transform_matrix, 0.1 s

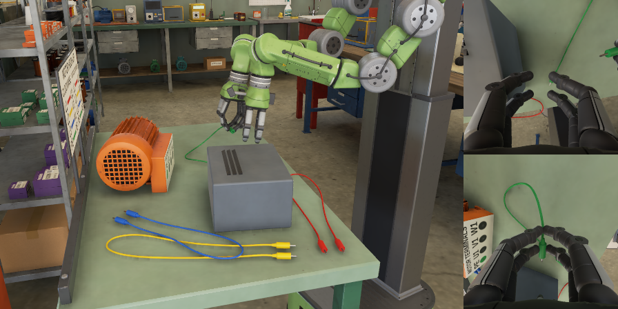R 438 -232 115, 22 -5 -98, -97 11 -22, 0, tips 18 -3 147, 18 10 147, -18 15 146, -18 -10 146. L 448 -66 133, 14 -5 -99, -48 -87 -3, 24, tips 18 20 146, 18 -20 147, -18 -20 147, -18 20 147. Base. Camera 1067 974 558, -43 -82 -37, -88 47 -1
right matrix: -0.115 -0.970 0.216 0.438 -0.993 0.107 -0.047 -0.232 0.022 -0.220 -0.975 0.115; gripper: 0.000; thumb: 0.018 -0.003 0.147; index: 0.018 0.010 0.147; middle: -0.018 0.015 0.146; ring: -0.018 -0.010 0.146
left matrix: 0.863 -0.485 0.144 0.448 -0.483 -0.874 -0.048 -0.066 0.149 -0.028 -0.988 0.133; gripper: 0.024; thumb: 0.018 0.020 0.146; index: 0.018 -0.020 0.147; middle: -0.018 -0.020 0.147; ring: -0.018 0.020 0.147
base: 0.000 0.000 0.000

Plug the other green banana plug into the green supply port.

right matrix: -0.420 -0.859 0.294 0.454 -0.906 0.417 -0.075 -0.269 -0.058 -0.297 -0.953 0.129; thumb: 0.018 0.007 0.142; index: 0.018 -0.005 0.140; middle: -0.018 0.004 0.141; ring: -0.018 0.000 0.142
left matrix: 0.752 -0.658 0.039 0.436 -0.658 -0.753 -0.015 -0.098 0.039 -0.015 -0.999 0.099; index: 0.018 -0.020 0.146; middle: -0.018 -0.020 0.146; ring: -0.018 0.020 0.146
